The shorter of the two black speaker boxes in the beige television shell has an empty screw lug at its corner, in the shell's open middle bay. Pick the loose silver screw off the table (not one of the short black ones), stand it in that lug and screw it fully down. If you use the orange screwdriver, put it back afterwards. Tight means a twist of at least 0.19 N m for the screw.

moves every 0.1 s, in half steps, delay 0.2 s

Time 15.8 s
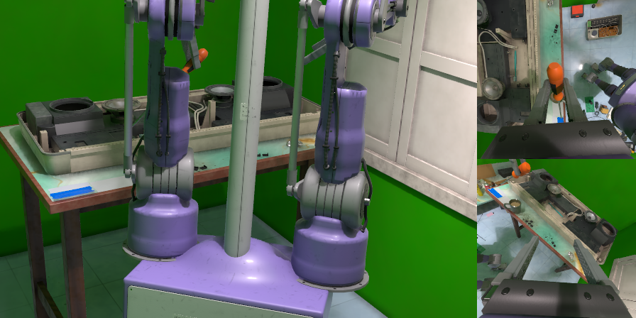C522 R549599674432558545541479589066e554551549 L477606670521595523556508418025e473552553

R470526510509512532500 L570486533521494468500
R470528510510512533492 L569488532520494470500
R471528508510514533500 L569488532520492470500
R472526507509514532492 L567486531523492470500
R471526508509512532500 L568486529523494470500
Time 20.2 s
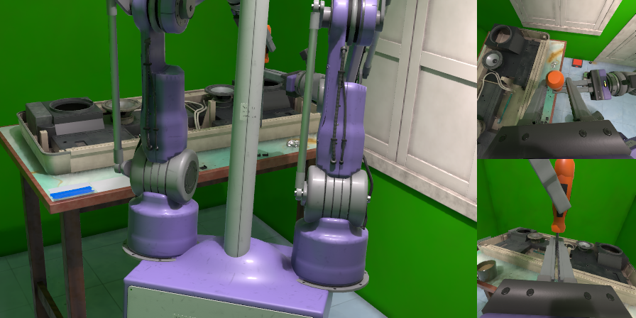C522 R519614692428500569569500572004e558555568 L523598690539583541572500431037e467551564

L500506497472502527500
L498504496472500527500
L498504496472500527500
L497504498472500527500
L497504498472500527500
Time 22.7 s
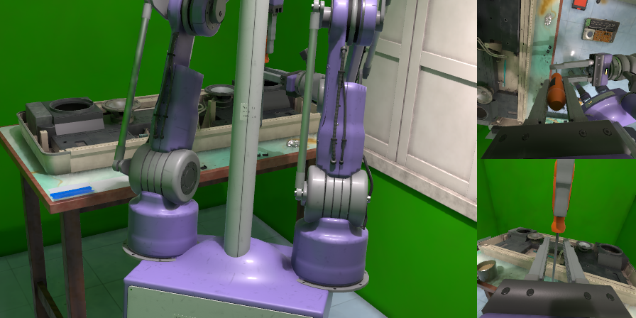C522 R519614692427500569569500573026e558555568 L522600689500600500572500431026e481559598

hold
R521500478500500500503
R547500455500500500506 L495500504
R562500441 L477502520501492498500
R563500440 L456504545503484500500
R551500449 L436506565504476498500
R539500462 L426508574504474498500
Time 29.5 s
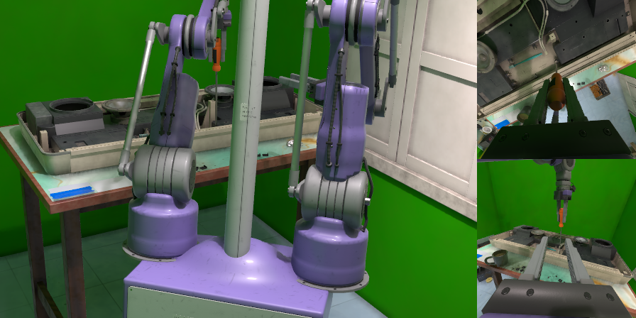C522 R536614675428500569569500572035e557552557 L488619730501600509599498512026e476579626

L502496501498454496500
L501496498499412494500
L501498498499392492500
L500500500499388492500
L497500500499386492500
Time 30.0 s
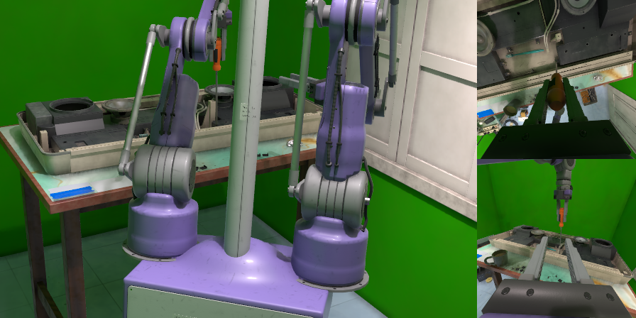C522 R536614675428500569569500572035e557552557 L488618731501600508590496543026e476580628

L500500500499388492500
L500500500499388492500
L501500498499388492500
L500500500499386492500
L500500500499386492500
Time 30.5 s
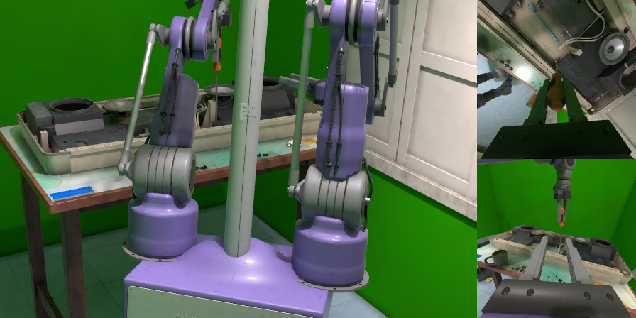C522 R536614675428500569569500572035e557552557 L488618731501600508509492599026e476580628

L500500500499388492500
L500500500500388490500
L500500500500386490500
L498498499497386490500
L500500500497388490500
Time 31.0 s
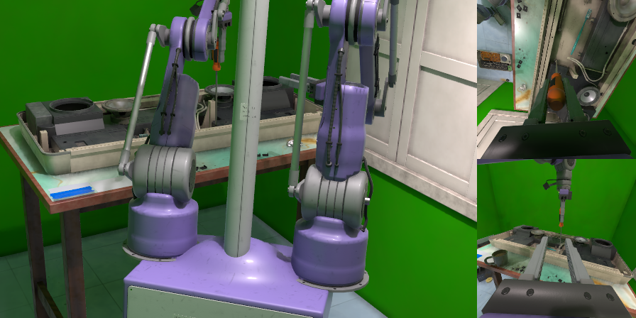C522 R536614675428500569569500572035e557552557 L488618731501600508418496558026e476580627

L500500500499388492500
L501500498499388492500
L501500498499386492500
L500500500499386492500
L499500502499388492500
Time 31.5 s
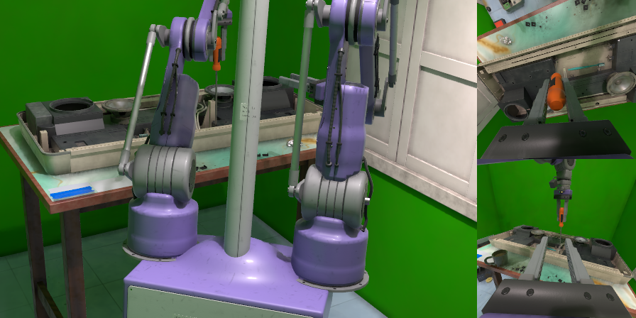C522 R536614675428500569569500572035e557552557 L488618731501600508409504459026e476580628

L500500500500388490500
L500500500500386490500
L500498500499386492500
L500498500499388492500
L500500500499388492500
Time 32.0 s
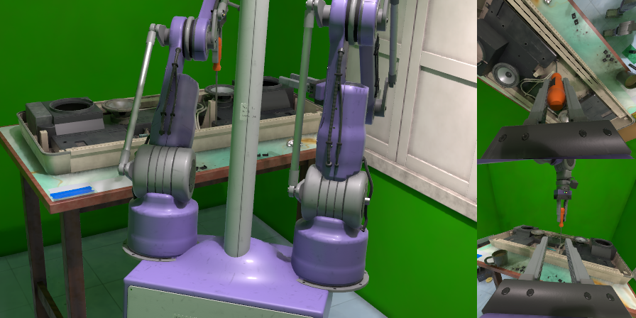C522 R536614675428500569569500572035e557552557 L488618731501600508490508401026e476580628

L500500500499388492500
L500500500499386492500
L500500500499394492500
L500500500499434494500
L500500500501476498500
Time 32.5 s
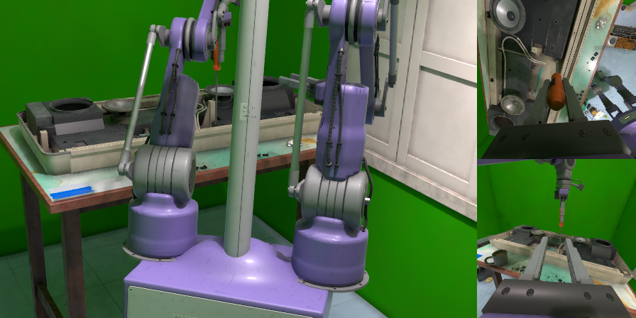C522 R536614675428500569569500572035e557552557 L488618731501600507581504441026e476581628

hold
L501498498500500500500
hold
L500500500
hold
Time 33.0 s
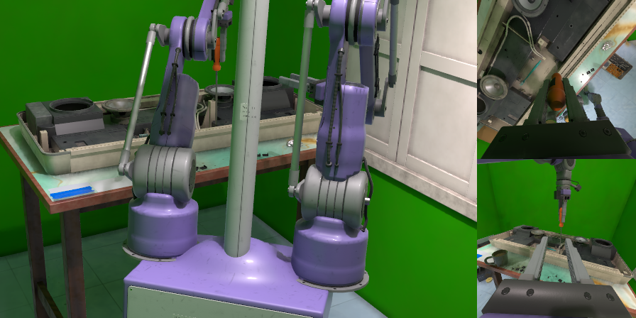C522 R536614675428500569569500572035e557552557 L488618731501600508595502468026e476580627

L500506500
L500512500500508500500
L500510500500546503500
L499510502500588507500
L499510504500610510500
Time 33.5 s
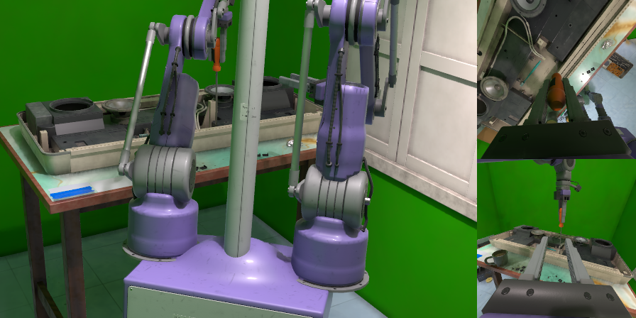C522 R536614675428500569569500572035e557552557 L488619730501600508593502462026e476579627

L500510503500614510500
L500510503500614510500
L500510503500616510500
L499510504500616510500
L499510504500616510500
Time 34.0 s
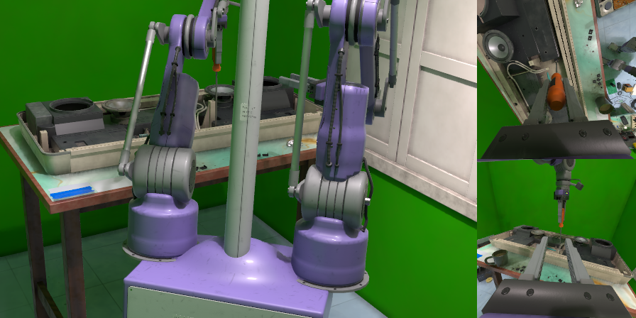C522 R536614675428500569569500572035e557552558 L488619730501600508520508402026e476579626

L501510506501616508500
L502510504501616508500
L502510504501616508500
L502510504500616507500
L502510504500616507500
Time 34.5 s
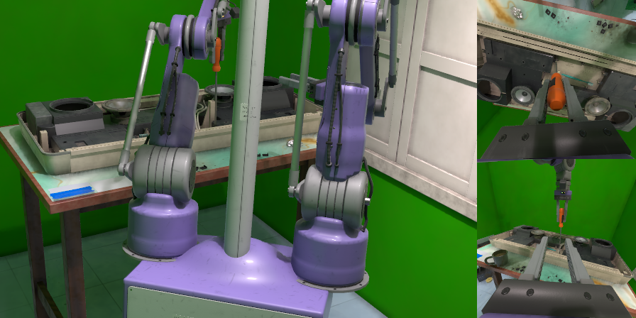C522 R536614675428500569569500572035e557552557 L488619730500600508425506434026e476579626

L502510504500616507500
L503510502500614507500
L503510502500614507500
L502510501500616507500
L500510503500616507500
